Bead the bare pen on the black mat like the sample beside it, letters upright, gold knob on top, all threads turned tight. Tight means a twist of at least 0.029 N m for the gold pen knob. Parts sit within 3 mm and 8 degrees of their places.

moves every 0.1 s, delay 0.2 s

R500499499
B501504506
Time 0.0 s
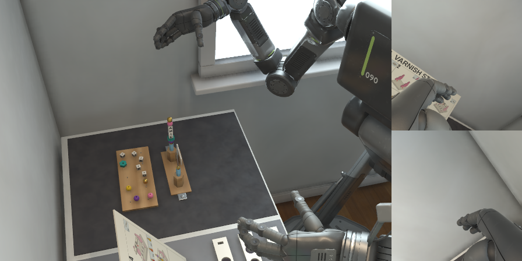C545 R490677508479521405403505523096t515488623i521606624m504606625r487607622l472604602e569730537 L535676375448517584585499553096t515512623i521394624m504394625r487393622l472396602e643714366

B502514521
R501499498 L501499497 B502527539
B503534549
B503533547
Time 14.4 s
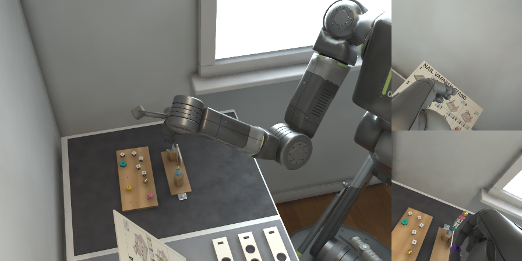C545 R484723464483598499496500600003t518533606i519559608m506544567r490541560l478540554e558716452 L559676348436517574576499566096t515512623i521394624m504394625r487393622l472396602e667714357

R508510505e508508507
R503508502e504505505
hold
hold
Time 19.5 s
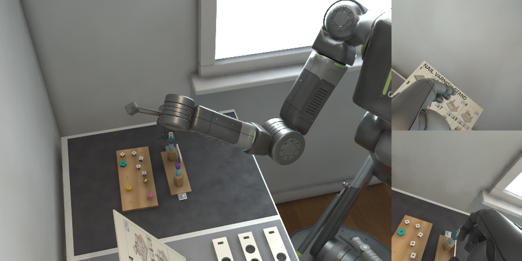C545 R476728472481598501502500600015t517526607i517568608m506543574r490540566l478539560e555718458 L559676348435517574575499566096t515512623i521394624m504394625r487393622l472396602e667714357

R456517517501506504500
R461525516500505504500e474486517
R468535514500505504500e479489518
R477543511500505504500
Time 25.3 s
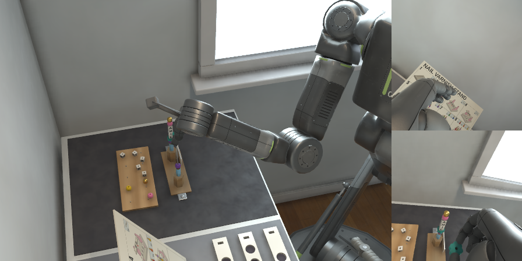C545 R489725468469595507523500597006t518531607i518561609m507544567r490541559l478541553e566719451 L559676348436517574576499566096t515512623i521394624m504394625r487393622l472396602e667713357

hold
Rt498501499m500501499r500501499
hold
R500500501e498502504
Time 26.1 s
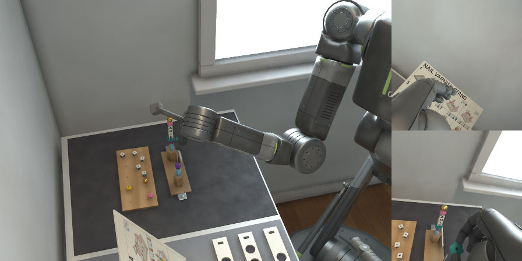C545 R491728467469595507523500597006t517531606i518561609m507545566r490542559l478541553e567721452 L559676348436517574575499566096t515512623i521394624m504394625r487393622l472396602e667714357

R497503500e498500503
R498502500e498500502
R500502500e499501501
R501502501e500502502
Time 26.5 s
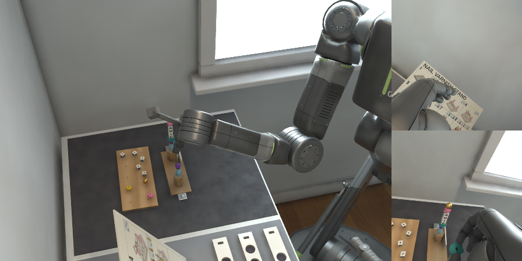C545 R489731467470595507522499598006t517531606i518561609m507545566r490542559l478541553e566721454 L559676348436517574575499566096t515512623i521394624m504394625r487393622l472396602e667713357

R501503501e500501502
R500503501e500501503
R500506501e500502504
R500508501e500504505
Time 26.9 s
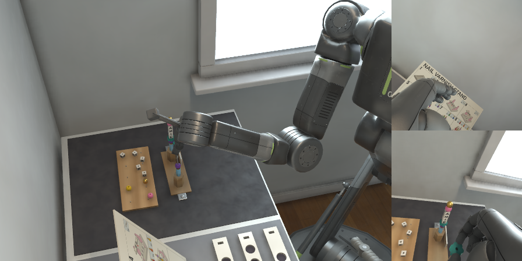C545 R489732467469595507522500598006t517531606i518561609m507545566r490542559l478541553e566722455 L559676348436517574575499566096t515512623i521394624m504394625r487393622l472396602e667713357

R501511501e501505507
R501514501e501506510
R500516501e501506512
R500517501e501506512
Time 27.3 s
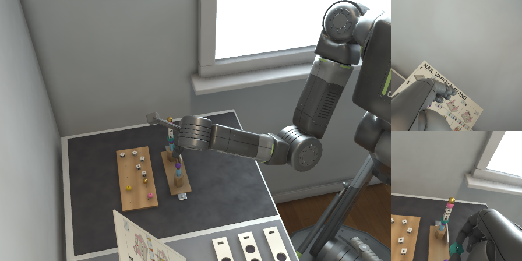C545 R488735467470595507522499598006t517531606i518561609m507545566r490542559l478541553e567723457 L559676348436517574575499566096t515512623i521394624m504394625r487393622l472396602e667714357

R500514501e501505510
R501510501e500503508
R501505501
hold
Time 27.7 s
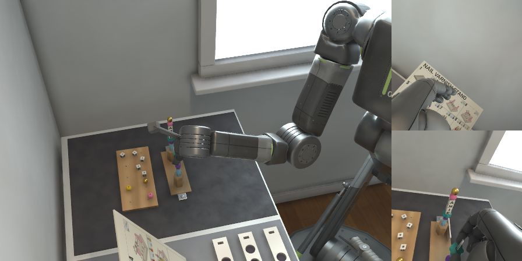C545 R488742467469595507522499598006t517531606i518561609m507545566r490542559l478541553e567725462 L559676348436517574575499566096t515512623i521394624m504394625r487393622l472396602e667714357

hold
Rt501501500
Rt501499503i499500504
Rt501491512i497515515m500499502r500500501l500500501
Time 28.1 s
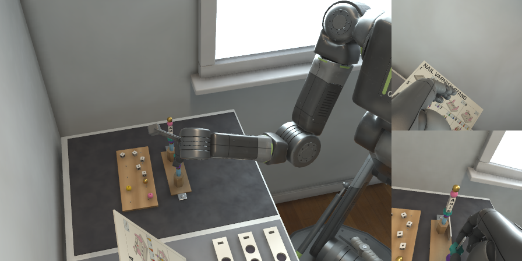C545 R488744467469595507522500598006t517531606i518561609m507545566r490542559l478541553e567726463 L559676348436517574575499566096t515512623i521394624m504394625r487393622l472396602e667713357

Rt496472517i495534516m500499505r500498503l500500502
Rt500463512i499540508m500500506r500497504
Rt500469504m500500506r500498504l501498503
Rt500485499r500500502l501498503
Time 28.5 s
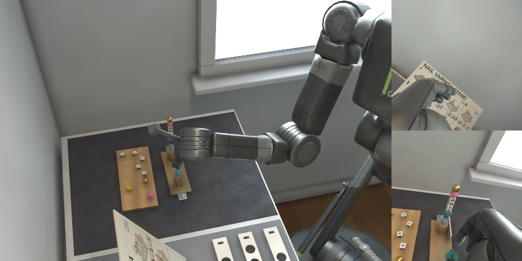C545 R488744467469595507522500598027t517519620i514578624m507544568r490541560l478540554e567726463 L559676348436517574575499566096t515512623i521394624m504394625r487393622l472396602e667713357

Rt499495499i501503499r500500502l501499503
Rt499498499r500500502l500500502
R500498501t499505501i500498501r500501502l500500502
R500490501500500499500t499511501i499492501e499497493
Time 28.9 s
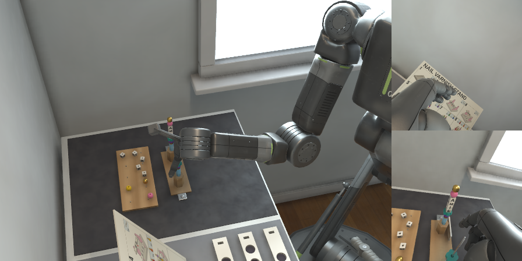C545 R488744467469595507522500598070t516489623i515605624m507543574r490539564l479539558e567726463 L559676348436517574576499566096t515512623i521394624m504394625r487393622l472396602e667713357

R500480501t500515501i500487501e498493485
R501467500t500512500i500486500e497488477
R500459501500499501500t500511500i500487500e495485476
R496462503499495501500t500512500i500487500e492490488
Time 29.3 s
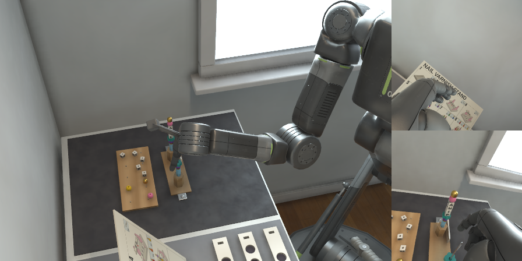C545 R488738467470595507522499598051t515502625i515593625m507544574r490540566l479539560e567725460 L559676348436517574575499566096t515512623i521394624m504394625r487393622l472396602e667714357

R491471507499489501500t500513500i500487500e489497504
R488482510498485502500t500511500i500488500e489506519
R486490511497482503500t500509500i500488500e490510527
R485497511497481502500t500508500i500491500e494510526
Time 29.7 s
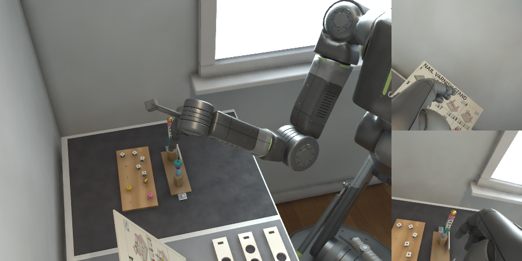C545 R486724468469595503511501599028t515517625i515577625m507544574r490540566l479539560e564721455 L559676348436517574576499566096t515512623i521394624m504394625r487393622l472396602e667713357

R484499510497481502500t500504500i500496500e497508521
R485500510497481503500t500504500i500497500
R485501510497481503500t500501500
R484501510497481503500t501506499i501494499m500500498r500500498l500501498e497507525
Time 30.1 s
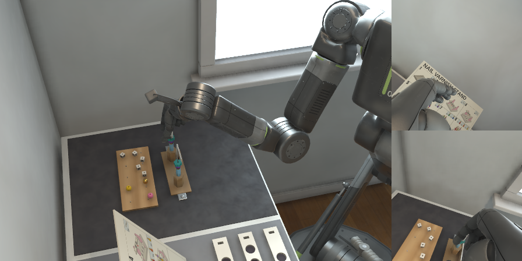C545 R479723471467594490484505599015t515525625i515567625m507544574r490540566l479539560e561724465 L559676348436517574576499566096t515512623i521394624m504394625r487393622l472396602e667713357

R484502510497481503500t500502500i500499500m499500500r499500500l500501500e496507527
R485503511497481503500r500500501e498506525
R485505510497481503500m500500501l500500501
R485506509497481503500i499501500e499504526
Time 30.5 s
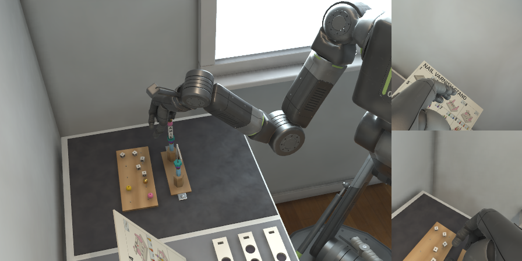C545 R472724475468592477458508590010t515529624i516564625m506543574r490540565l479539559e559727474 L559676348436517574575499566096t515512623i521394624m504394625r487393622l472396602e667714357

R486508509497481502500e497504535
R487510509497481502500e498503536
R487511508497481503500
R488512507496481503500
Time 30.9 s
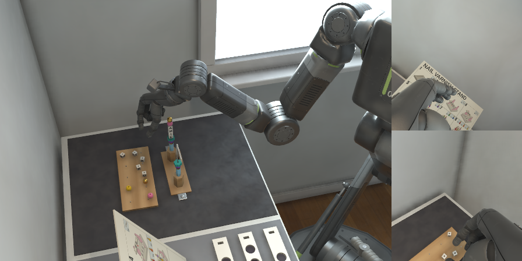C545 R466727478473590465435510575011t515528625i515565625m506543574r490540566l478539560e559729485 L559676348436517574576499566096t515512623i521394624m504394625r487393622l472396602e667713357

R490513506497481503500
R491514505497481503500
R493515505497481503500
R494516504497481502500
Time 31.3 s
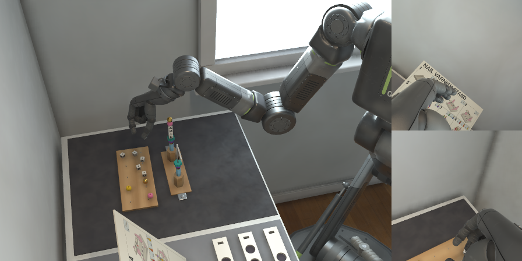C545 R462733480481587455416510554011t515528625i515565625m506543574r490540566l478539560e559729496 L559676348436517574575499566096t515512623i521394624m504394625r487393622l472396602e667713357

R495517504497481502500
R495517502497481503500
R496516502497481503500
R497516501497481503500
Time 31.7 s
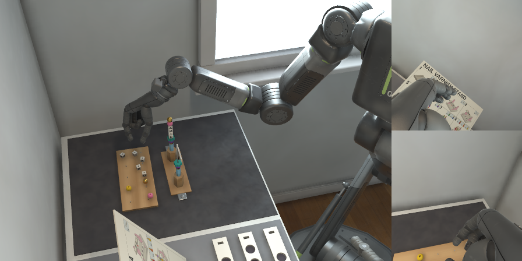C545 R459740482492585447404509528011t515528625i515565625m506543574r490540566l478539560e559729505 L559676349436517574575499566096t515512623i521394624m504394625r487393622l472396602e667713357

R498517501497481502500
R499517500497481502500
R499516500497481503500
R499517499497481503500
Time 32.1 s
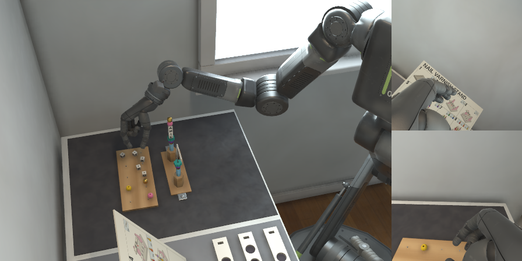C545 R458747482505582443400506500011t515528625i515565625m506543574r490540566l478539560e556726512 L559676349436517574575499566096t515512623i521394624m504394625r487393622l472396602e667714357

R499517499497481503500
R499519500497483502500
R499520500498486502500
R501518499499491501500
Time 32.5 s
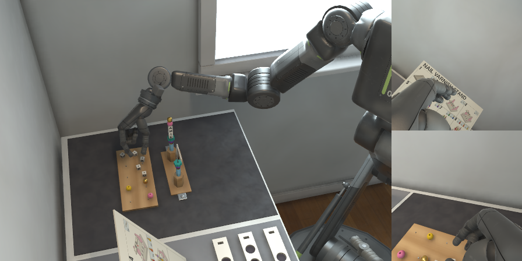C545 R458755482518580442404502473011t515528625i515565625m506543574r490540566l478539560e551722515 L559676349436517574575499566096t515512623i521394624m504394625r487393622l472396602e667714357

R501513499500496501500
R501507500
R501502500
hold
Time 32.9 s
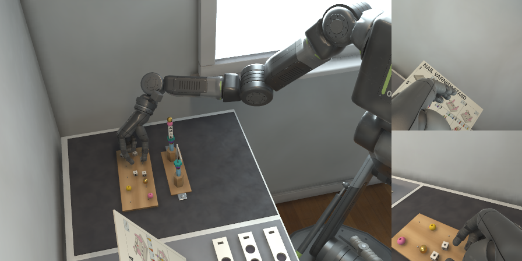C545 R458762482523579443407500463011t515528625i515565625m506543574r490540566l478539560e545719514 L559676349436517574575499566096t515512623i521394624m504394625r487393622l472396602e667714357

hold
hold
R501489500
R501478500
R501465500
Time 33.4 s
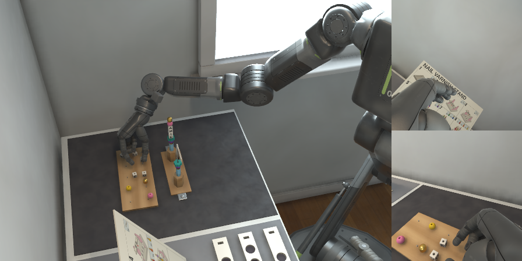C545 R458762482523579444407500463011t515528625i515565625m506543574r490540566l478539560e545719514 L559676349436517574575499566096t515512623i521394624m504394625r487393622l472396602e667713357

R501457500
R501450500
R501449500500501500500
R502458499502506499500
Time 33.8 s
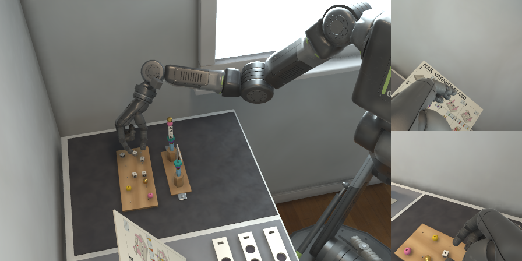C545 R458747482522580444407500463011t515528625i515565625m506543574r490540566l478539560e546718516 L559676349436517574576499566096t515512623i521394624m504394625r487393622l472396602e667713357

R502469499504511498500
R502480498506514497500e504504499
R502485498507516496500e504504497
R502487498508517496500
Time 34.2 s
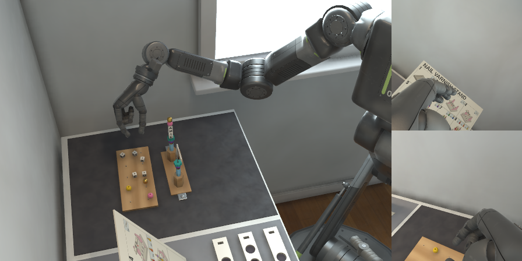C545 R458732482518582445404503473011t515528625i515565625m506543574r490540566l478539560e546717519 L559676349436517574576499566096t515512623i521394624m504394625r487393622l472396602e667714357

R502487498508517497500
R502488497508517497500
R502488496507518497500
R501488495507518497500
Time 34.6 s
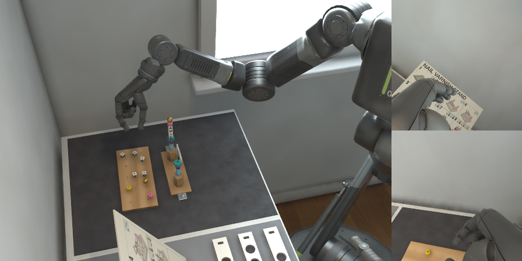C545 R458727481509587451400510498011t515528625i515565625m506543574r490540566l478539560e547718518 L559676349436517574576499566096t515512623i521394624m504394625r487393622l472396602e667713357

R501489494508518496500
R501490492508517496500
R500492491508517497500
R500496489508517497500
